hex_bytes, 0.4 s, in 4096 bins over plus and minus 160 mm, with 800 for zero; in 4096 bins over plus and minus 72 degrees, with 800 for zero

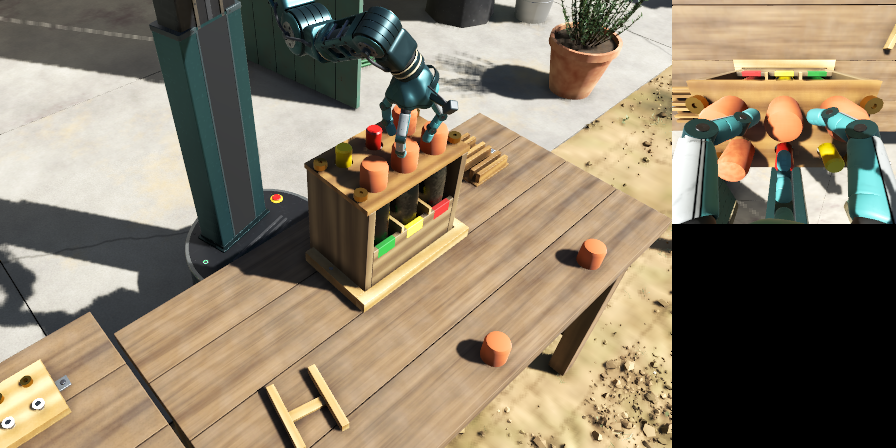R 139 695 908, 0 100 0, -98 0 -20, 63, tips 0 -40 152, 34 20 152, -35 20 152. Base. Camera 1037, 0 72 70, 100 0 0

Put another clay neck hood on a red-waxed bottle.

7516EB6DB79F80B7E68A7800800800800800800800800800800800800
